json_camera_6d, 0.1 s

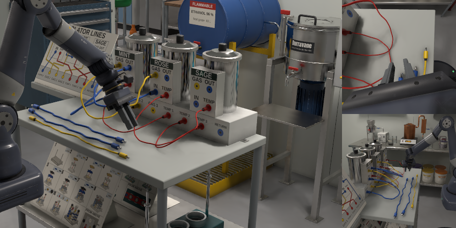R -129 35 1843, 46 89 4, -37 23 -90, 26. Base. Camera 703, 2 -95 -32
{"arm": {"position": [-0.129, 0.035, 1.843], "rotation": [0.810, -0.396, -0.432, -0.368, 0.231, -0.901], "gripper": 0.026}, "base": [0.000, 0.000, 0.000]}

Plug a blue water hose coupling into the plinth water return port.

{"arm": {"position": [-0.152, 0.043, 1.838], "rotation": [0.749, -0.354, -0.560, -0.510, 0.231, -0.829], "gripper": 0.026}, "base": [0.000, 0.000, 0.000]}
